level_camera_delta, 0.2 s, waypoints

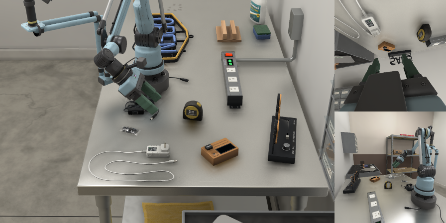R -56 886 1398, 70 71 -9, 12 0 99, 64. Camera 1053, -1 55 84, 100 2 0

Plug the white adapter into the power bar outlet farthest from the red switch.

R492544476500499501500
